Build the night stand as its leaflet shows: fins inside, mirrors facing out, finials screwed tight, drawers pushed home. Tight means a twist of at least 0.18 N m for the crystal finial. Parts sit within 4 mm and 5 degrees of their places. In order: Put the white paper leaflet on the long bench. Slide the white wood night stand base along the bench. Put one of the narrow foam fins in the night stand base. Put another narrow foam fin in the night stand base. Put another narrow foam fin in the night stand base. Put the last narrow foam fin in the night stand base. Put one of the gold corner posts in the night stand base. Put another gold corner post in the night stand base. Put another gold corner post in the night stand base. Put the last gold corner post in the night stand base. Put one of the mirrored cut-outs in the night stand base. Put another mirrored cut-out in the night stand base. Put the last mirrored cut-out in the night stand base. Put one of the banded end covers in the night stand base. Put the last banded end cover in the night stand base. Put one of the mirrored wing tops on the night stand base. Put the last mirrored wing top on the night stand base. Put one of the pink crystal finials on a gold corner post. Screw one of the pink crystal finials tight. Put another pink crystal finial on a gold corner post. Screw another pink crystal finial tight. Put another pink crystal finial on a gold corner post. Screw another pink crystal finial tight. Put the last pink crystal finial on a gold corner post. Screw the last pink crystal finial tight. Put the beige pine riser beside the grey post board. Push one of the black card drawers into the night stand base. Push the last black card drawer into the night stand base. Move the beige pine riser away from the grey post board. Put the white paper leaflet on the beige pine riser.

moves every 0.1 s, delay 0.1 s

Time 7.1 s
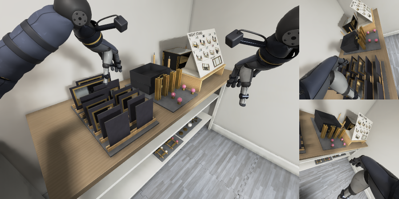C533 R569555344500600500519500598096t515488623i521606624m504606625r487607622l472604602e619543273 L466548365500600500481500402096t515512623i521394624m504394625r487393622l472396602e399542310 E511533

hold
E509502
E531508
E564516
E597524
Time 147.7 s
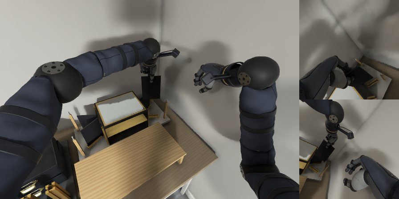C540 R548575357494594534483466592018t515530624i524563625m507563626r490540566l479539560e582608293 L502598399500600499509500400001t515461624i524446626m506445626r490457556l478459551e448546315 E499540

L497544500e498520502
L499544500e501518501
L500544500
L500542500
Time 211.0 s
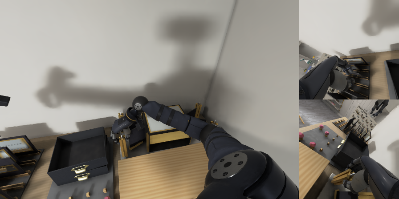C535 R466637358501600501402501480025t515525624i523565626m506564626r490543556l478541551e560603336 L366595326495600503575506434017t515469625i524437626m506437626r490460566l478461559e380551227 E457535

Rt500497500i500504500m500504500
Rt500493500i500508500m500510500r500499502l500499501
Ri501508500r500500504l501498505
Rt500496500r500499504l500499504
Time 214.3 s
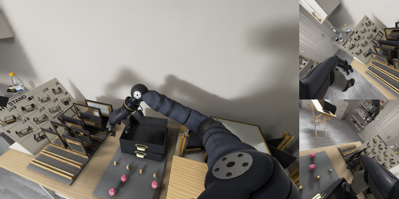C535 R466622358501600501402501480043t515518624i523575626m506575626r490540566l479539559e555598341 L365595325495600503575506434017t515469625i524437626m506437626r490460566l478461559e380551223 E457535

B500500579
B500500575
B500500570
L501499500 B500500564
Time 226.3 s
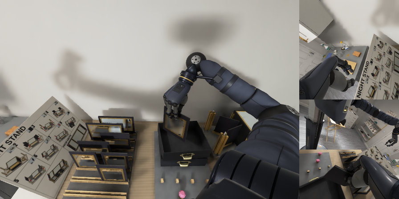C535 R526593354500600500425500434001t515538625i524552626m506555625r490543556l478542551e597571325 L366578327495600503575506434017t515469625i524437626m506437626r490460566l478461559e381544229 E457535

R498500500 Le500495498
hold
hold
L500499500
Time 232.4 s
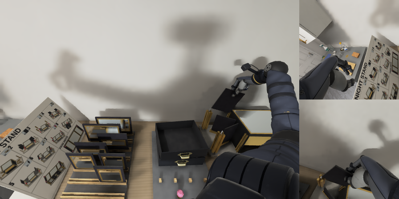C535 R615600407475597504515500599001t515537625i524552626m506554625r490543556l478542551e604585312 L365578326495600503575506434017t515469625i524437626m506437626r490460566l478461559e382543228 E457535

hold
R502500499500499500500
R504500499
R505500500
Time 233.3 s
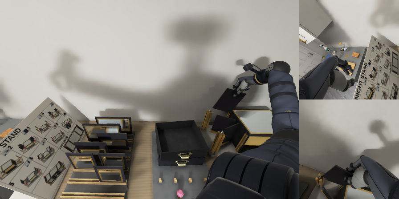C535 R617601407474597503515500599001t515538624i524552626m507554624r490543556l478542551e604585312 L365578326495600503575506434017t515469625i524437626m506437626r490460566l478461559e382543228 E457535

R491502500500499492500
R487503500500499488500
R486503500500500487500
R487503500499500488500
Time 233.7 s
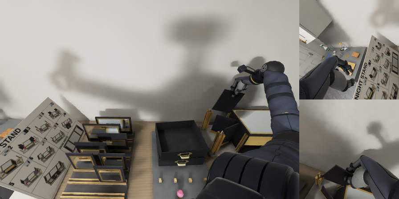C535 R613602407487599503514499599001t515538624i524552626m507554624r490543556l478542551e604586310 L365578326495600503575506434017t515469625i524437626m506437626r490460566l478461559e382543228 E457535

R489504500499500491500e503498495
R491505500500499493500
R494507500500499495500
R496507500500500497500
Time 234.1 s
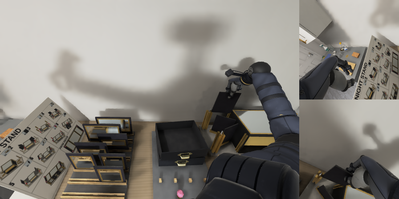C535 R610604407501600502513498599001t515538624i524552626m507554624r490543556l478542551e605586308 L366578326495600503575506434017t515469625i524437626m506437626r490460566l478461559e382543228 E457535

R496506500500500497500
R497504499
hold
R500500500
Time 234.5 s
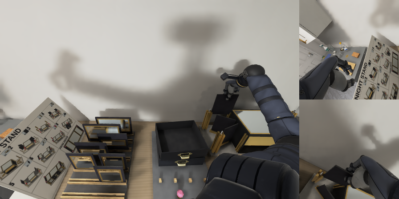C535 R608606407504600502513497599001t515538624i524552626m507554624r490543556l478542551e605587307 L365578326495600503575506434017t515469625i524437626m506437626r490460566l478461559e382543228 E457535

hold
R500501500
R500505500
R500511500
R501518500499501501500
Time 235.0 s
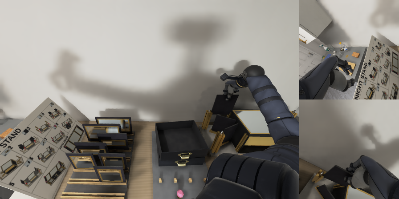C535 R608608407504600502513497599001t515538624i524552626m507554624r490543556l478542551e605588307 L365578326495600503575506434017t515469625i524437626m506437626r490460566l478461559e382543228 E457535

R501523500
R500528500
R500532500
R500535499e499510492
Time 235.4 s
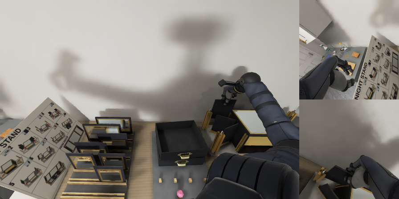C535 R608617407503600501514498599001t515538624i524552626m507554624r490543556l478542551e605590306 L365578326495600503575506434017t515469625i524437626m506437626r490460566l478461559e382543228 E457535

R500534499e499509493
R500530499e498508495
R500525500
R500519500
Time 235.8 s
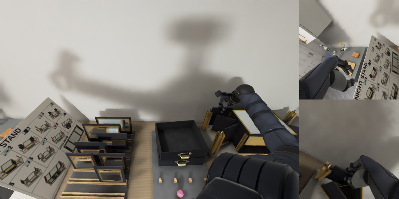C535 R608631407503600501514498599001t515538624i524552626m507554624r490543556l478542551e604594303 L365578326495600503575506434017t515469625i524437626m506437626r490460566l478461559e382543228 E457535

R500514499
R500507499
R500502500
R500500500
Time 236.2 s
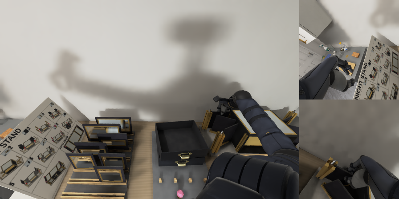C535 R608638407503600501514498599001t515538624i524552626m507555624r490543556l478542551e603596303 L365578326495600503575506434017t515469625i524437626m506437626r490460566l478461559e382543228 E457535

hold
Rt502507498i499496498m499497499
Rt501502500i500499500m500499500
Rt500499500i500501500m500501500
Rt500498500i500502500m500502500
Rt500497500i500505501m500503500
Rt500496500i500505500m500504500
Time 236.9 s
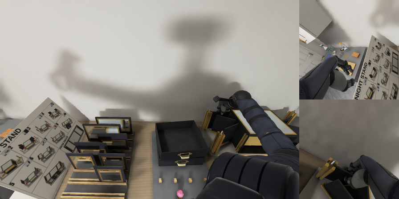C535 R608638407503600501514498599005t515536625i525554626m506556625r490543556l478542551e603596303 L365578326495600503575506434017t515469625i524437626m506437626r490460566l478461559e382543228 E457535

Rt500495500i500511500m500505500r500498504l501498502
Ri499508499m500504500r500499504l501497504
Ri499504499r500498507l500499504
Rl500499503
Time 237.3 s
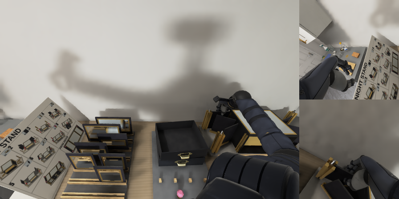C535 R608638407503600501514498599018t515531625i524564626m507562625r490541560l478540554e603596303 L365578326495600503575506434017t515469625i524437626m506437626r490460566l478461559e382543228 E457535

R500499500i500499500r500500503
R500492500r500500502l500500502
R500484500r500500502l501500502
R500475499t500501500
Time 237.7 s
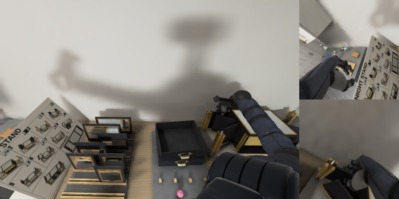C535 R608635407503600502514498599018t515530625i524563626m507562625r490541564l478539557e603596303 L365578326495600503575506434017t515469625i524437626m506437626r490460566l478461559e382543228 E457535

R500471499r500500501l500500502
R499473500r500500501l500500502
R500480500
R500489500
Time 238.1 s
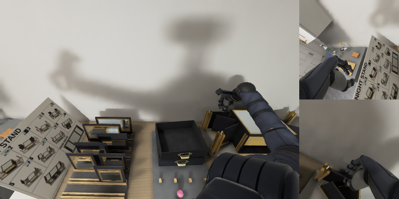C535 R608624407503600502514498599017t515531625i524563626m507562625r490540566l478539559e604593304 L365578326495600503575506434017t515469625i524437626m506437626r490460566l478461559e382543228 E457535

hold
hold
hold
R499493498
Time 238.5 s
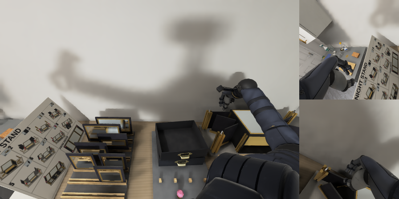C535 R608623407503600502514498599017t515531625i524563626m507562625r490540566l479539560e604592305 L365578326495600503575506434017t515469625i524437626m506437626r490460566l478461559e382543228 E457535

R498485494
R493479485
R487478474
R480481463e506509475
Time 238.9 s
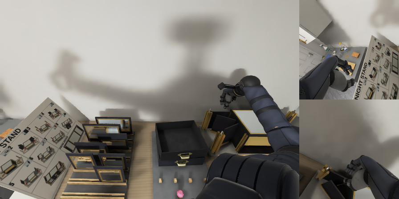C535 R605615401503600502514498599017t515531625i524563626m507562625r490540566l479539560e605593301 L365578326495600502575506434017t515469625i524437626m506437626r490460566l478461559e382543228 E457535

R477485456e506511470
R478490456
R480495462
R484498472
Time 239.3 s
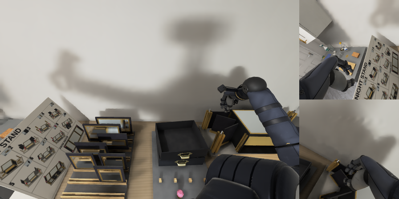C535 R596610384503600502514497599017t515531625i524563626m507562625r490540566l479539560e607599289 L365578326495600503575506434017t515469625i524437626m506437626r490460566l478461559e382543229 E457535

R489499481
R495500491
R499501497
hold
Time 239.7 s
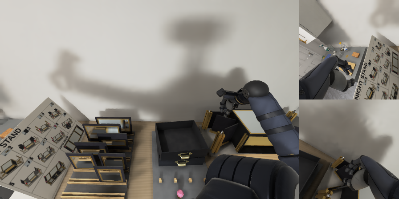C535 R593610378503600502514498599017t515531625i524563626m507562625r490540566l479539560e607600286 L365578326495600503575506434017t515469625i524437626m506437626r490460566l478461559e382543228 E457535

R500500500
B500500501
B500500511
B500500529
R498499500 L498500498 B500500546
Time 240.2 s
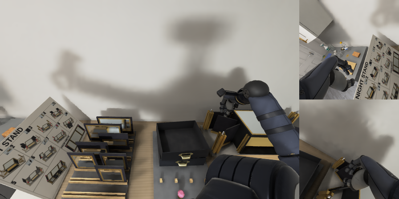C535 R593610378503600501514498599017t515531625i524563626m507562625r490540566l479539560e606600285 L365578326495600502575506434017t515469625i524437626m506437626r490460566l478461559e381543228 E457535

B500500554
R497499500 B500500551
R499500500 B500500538
B500500519
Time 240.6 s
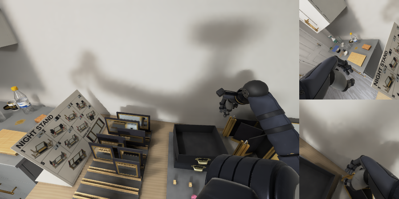C535 R593610379503600502514498599017t515531625i524563626m507562625r490540566l479539560e608600285 L365578326495600503575506434017t515469625i524437626m506437626r490460566l478461559e382543230 E457535

R503501500 B493500504
R504501499 L503500502 B479500498
B463500498
B453500499
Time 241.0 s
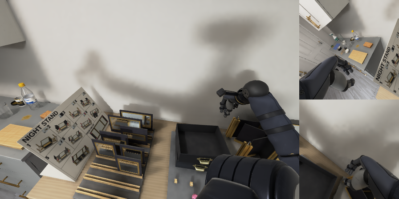C535 R594610378503600501514499599017t515531625i524563626m507562625r490540566l479539560e608600284 L366579326495600502575505434017t515469625i524437626m506437626r490460566l478461559e383543226 E457535

B450500500
B456500500
B468500500
B485500500
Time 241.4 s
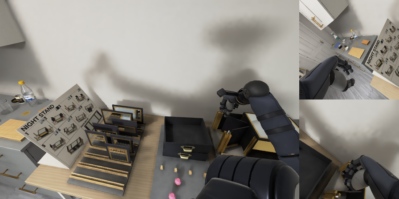C534 R593610379502600502514498599017t515531625i524563626m507562625r490540566l479539560e604601289 L365577327494600503575506434017t515469625i524437626m506437626r490460566l478461559e379543231 E457535

R495501505 B497500508
B501500523
L497501500 B501500541
R499498498 L499498496 B500500555
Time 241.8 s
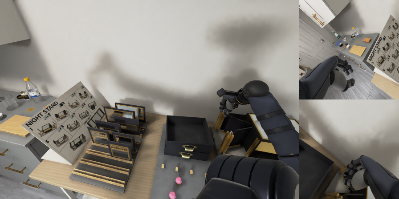C535 R593610378503600501514498599017t515531625i524563626m507562625r490540566l479539560e608600283 L365578326495600502575505434017t515469625i524437626m506437626r490460566l478461559e382543229 E457535

R499498498 B500500563
L499500498 B500500566
B500500564
L500501501 B500500557
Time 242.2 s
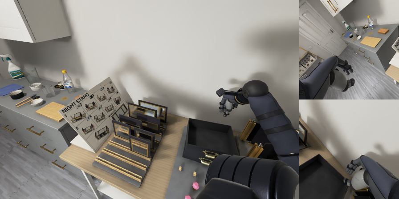C535 R593610379503600501514498599017t515531625i524563626m507562625r490540566l479539560e607600286 L365578326495600503575506434017t515469625i524437626m506437626r490460566l478461559e382543228 E457535

B500500545
B500500528
R502500499 L502499501 B500500511
R503501499 L503499503
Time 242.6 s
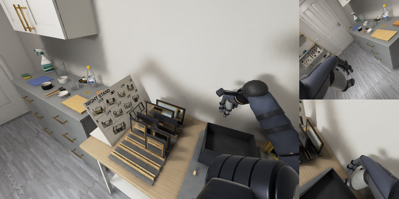C535 R593610379503600502514498599017t515531625i524563626m507562625r490540566l479539560e607600287 L365578326495600503575506434017t515469625i524437626m506437626r490460566l478461559e382543228 E457535

hold
hold
hold
R498499499 L499500499
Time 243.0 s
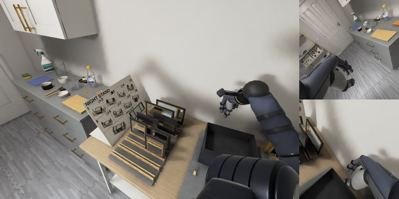C535 R593610378503600501514498599017t515531625i524563626m507562625r490540566l479539560e606600286 L366578326495600503575506434017t515469625i524437626m506437626r490460566l478461559e382543228 E457535

R492498503500501500500t500499500m500501501
R484498507500502500500
R472498511500503500500m500501500
R461498512500505500500
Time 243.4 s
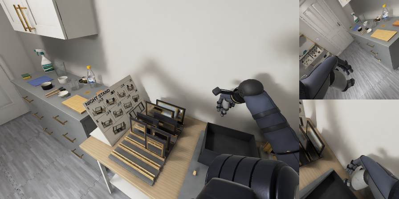C535 R588609380503600501516498599018t515531625i524563626m507563626r490540566l479539560e606600288 L366578327495600503575506434017t515469625i524437626m506437626r490460566l478461559e382543229 E457535

R451497512500506500500
R445498509499507501500e496483534
R442499505500507501500e495479536
R441500501500507501500e493477537
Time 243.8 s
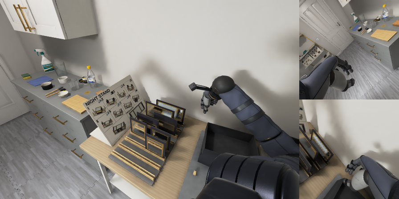C535 R564609385503600501526499597018t515530625i524563626m507563625r490540566l479539560e604593304 L366578327495600503575506434017t515469625i524437626m506437626r490460566l478461559e382543229 E457535

R441501495500507501500e491473538
R442501490500507501500e489465539
R444503485500507501500e488456539
R447503482500507502500e482438541
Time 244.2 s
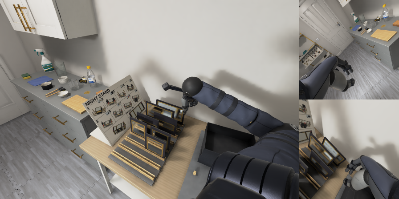C535 R539610381502600501536498593018t515530625i524563626m507563625r490540566l479539560e600577321 L366578327495600503575506434017t515469625i524437626m506437626r490460566l478461559e382543229 E457535

R454504479499507502500
R460505477499507501500e465411534
R460507473499507501500e453420530
R456512466499507502500e439438528
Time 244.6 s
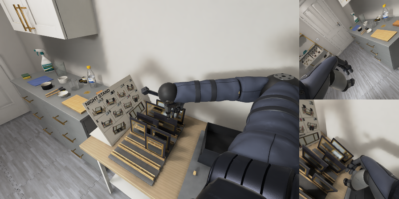C535 R520612372502600501545499589018t515530625i524563626m507563625r490540566l479539560e585542336 L366578327495600503575506434017t515469625i524437626m506437626r490460566l478461559e382543229 E457535

R460517466499506502500
R471524472499505501500
R483527482
R493524492
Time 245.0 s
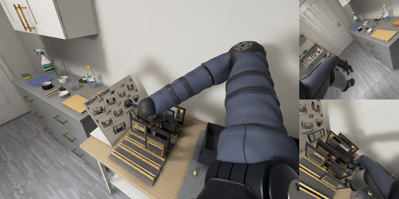C535 R508621360501600500552499586018t515530625i524563626m507563625r490540566l479539560e563532345 L366578327495600503575506434017t515469625i524437626m506437626r490460566l478461559e382543229 E457535

R499517498
R501507500500501501500
hold
hold
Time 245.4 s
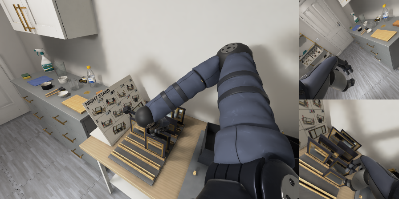C535 R507626359500600500553500585018t515530625i524563626m507563625r490540566l479539560e559533346 L366578327495600503575506434017t515469625i524437626m506437626r490460566l478461559e382543228 E457535

hold
hold
R500508500
R500516501
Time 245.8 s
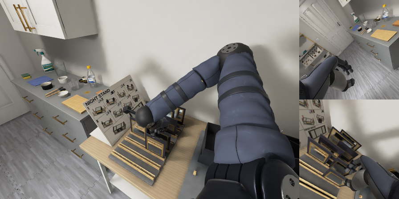C535 R507627359500600500553500585018t515530625i524563626m507563625r490540566l479539560e559533346 L366578327495600503575506434017t515469625i524437626m506437626r490460566l478461559e382543229 E457535

R500521501
R500522501
R500520500e489505505
R501516499e485499503
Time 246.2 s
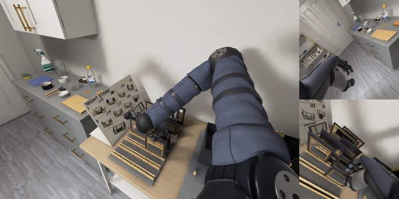C535 R507636360500600500553500585018t515530625i524563626m507563625r490540566l479539560e554537349 L366578327495600503575506434017t515469625i524437626m506437626r490460566l478461559e382543228 E457535

R500509500e490497502
R500503500e495498500
hold
Rt500505500i500495500m500496500
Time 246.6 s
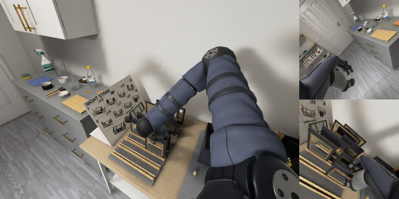C535 R507638360500600500553500585018t515530625i524563626m507563625r490540566l479539560e551536349 L366578327495600503575506434017t515469625i524437626m506437626r490460566l478461559e382543229 E457535

Rt500506500i500494500m500495500
Rt500506500i500494500m500495500
Rt500506500i500494500m500495500
Rt500505500i500494500m500495500
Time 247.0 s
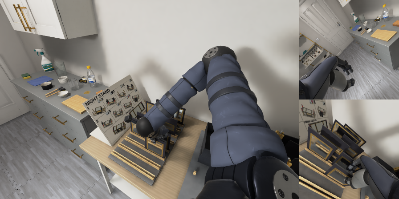C535 R507638360500600500553500585005t515537625i524556626m507557625r490540566l479539560e551536349 L366578327495600503575506434017t515469625i524437626m506437626r490460566l478461559e382543229 E457535

Rt500506500i500494500m500495500
Rt500501499i499499499m500495500
Rt501508497i499496498m499499499r500500499
Rt501513496i498494498m499498498r500500497l500500497
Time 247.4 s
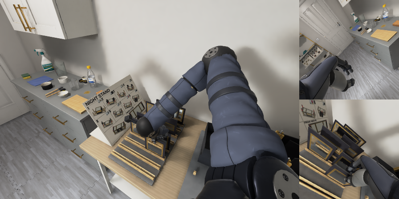C535 R507638360500600500553500585002t515537625i524554626m507554626r490540566l479539560e551536349 L366578327495600503575506434017t515469625i524437626m506437626r490460566l478461559e382543229 E457535

Rt501513496i499494498l501500497
Rm500496498r500500497
Rr500500497l501501498
Rr500500497l501500498
